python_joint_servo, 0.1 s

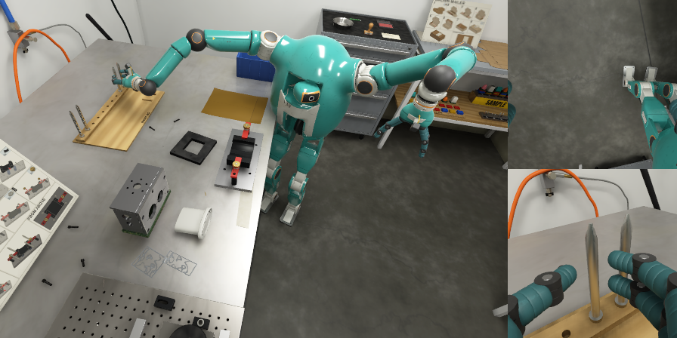R joints 88 74 -125 56 -132 78 33, 435 -810 1024, -15 -97 -18, -99 16 0, 26, tips 0 -22 146, 12 21 146, -12 21 147. L joints 2 129 17 94 -51 94 -75, 352 436 1193, 1 0 -100, 0 -100 0, 126, tips 0 75 145, 12 -74 147, -12 -74 147. Torso joints 483. Base. Camera 1214 321 1804, -60 -28 -75, -50 86 8
right.servo_j([1.535, 1.285, -2.177, 0.973, -2.311, 1.358, 0.584])
right.gripper.move(0.026)
right.move_thumb(0.000, -0.022, 0.146)
right.move_index(0.012, 0.021, 0.146)
right.move_middle(-0.012, 0.021, 0.147)
left.servo_j([0.032, 2.257, 0.302, 1.640, -0.885, 1.647, -1.317])
left.gripper.move(0.126)
left.move_thumb(0.000, 0.075, 0.145)
left.move_index(0.012, -0.074, 0.147)
left.move_middle(-0.012, -0.074, 0.147)
torso.move(0.483)
base.move(0.000, 0.000, 0.000)

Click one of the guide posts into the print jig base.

right.servo_j([1.504, 1.274, -2.171, 0.907, -2.301, 1.312, 0.559])
right.move_thumb(0.000, -0.023, 0.146)
right.move_middle(-0.012, 0.021, 0.146)
